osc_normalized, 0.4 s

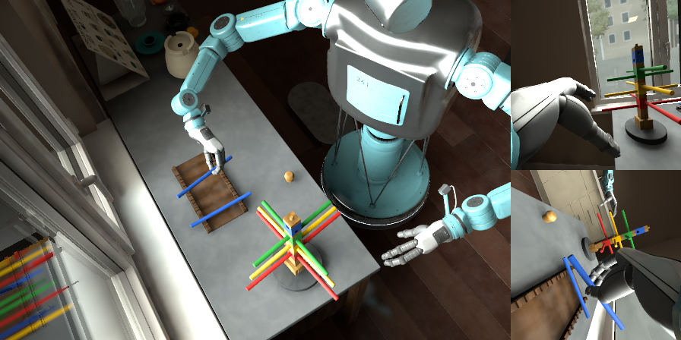R 574 -316 823, 43 19 -88, 8 97 25, 7, tips 15 36 124, 23 59 125, 6 58 125. L 527 268 894, 40 -64 -65, -87 -4 -49, 96, tips 15 12 123, 21 -106 124, 4 -106 125. Base. Camera 1021 340 2094, -35 -37 -86, -58 80 -11

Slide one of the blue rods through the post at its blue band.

[0.111, 0.292, 0.345, -0.438, -0.250, 0.569, 1.00, 0.000, 0.000, 0.000, 0.000, 0.000, 0.000, 0.000, 0.000, 0.000, 0.000, 0.000, 0.000, 0.000, 0.000, 0.000, -1.00, 0.000, 0.000, 0.000, 0.000, 0.000, 0.000, 0.000, 0.000, 0.000, 0.000, 0.000, 0.000]
